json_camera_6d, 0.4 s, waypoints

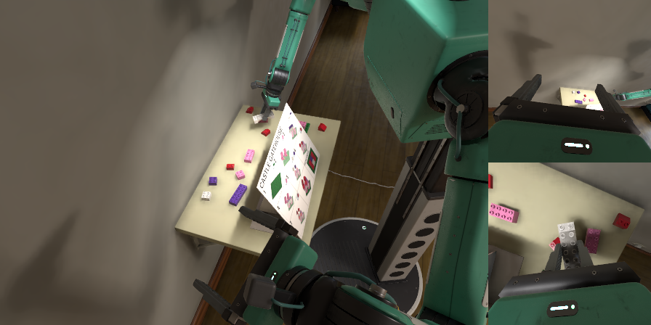R 90 -218 1494, -27 68 69, -22 -74 64, 31. L -25 125 466, -67 -21 72, 53 -81 25, 110. Base. Camera 1065, -8 -66 -75
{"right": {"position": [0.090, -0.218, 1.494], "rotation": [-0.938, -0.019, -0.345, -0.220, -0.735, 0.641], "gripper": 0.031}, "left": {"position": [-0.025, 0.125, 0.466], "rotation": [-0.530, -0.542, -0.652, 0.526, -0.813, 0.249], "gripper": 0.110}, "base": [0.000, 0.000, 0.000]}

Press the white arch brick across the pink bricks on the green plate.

{"right": {"position": [0.164, -0.225, 1.484], "rotation": [-0.771, 0.238, -0.591, -0.607, -0.559, 0.566], "gripper": 0.020}, "left": {"position": [-0.025, 0.125, 0.466], "rotation": [-0.530, -0.543, -0.652, 0.526, -0.813, 0.250], "gripper": 0.110}, "base": [0.000, 0.000, 0.000]}
